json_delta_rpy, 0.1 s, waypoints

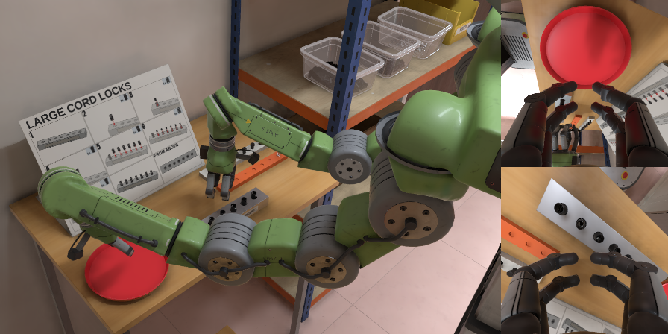R 562 16 64, 0 1 -100, -45 89 0, 15, tips 18 -15 131, 18 16 131, -18 16 131, -18 -15 131. L 607 302 105, 3 -45 -89, 100 7 0, 21, tips 18 19 146, 18 -19 146, -18 -18 146, -18 19 147. Base. Camera -24 780 943, 42 -64 -64, -81 -58 4

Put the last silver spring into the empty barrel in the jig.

{"right": {"position": {"x": 5.8, "y": -101.5, "z": -0.2}, "rotation": {"roll": -0.4, "pitch": 0.2, "yaw": -0.4}, "thumb": {"thumb_x": 0.0, "thumb_y": -0.8, "thumb_z": -0.1}, "index": {"index_x": 0.0, "index_y": 0.5, "index_z": 0.1}, "middle": {"middle_x": 0.0, "middle_y": 0.3, "middle_z": 0.1}, "ring": {"ring_x": 0.0, "ring_y": 0.1, "ring_z": 0.1}}, "left": {"position": {"x": 0.0, "y": 0.8, "z": -0.6}, "rotation": {"roll": 0.1, "pitch": 0.0, "yaw": 0.9}, "thumb": {"thumb_x": 0.0, "thumb_y": 0.5, "thumb_z": -0.1}, "index": {"index_x": 0.0, "index_y": -0.2, "index_z": 0.1}, "middle": {"middle_x": 0.0, "middle_y": 0.2, "middle_z": 0.3}, "ring": {"ring_x": 0.0, "ring_y": 0.1, "ring_z": 0.0}}, "base": {"forward": -0.7, "left": -0.1, "turn_left": 0.0}}
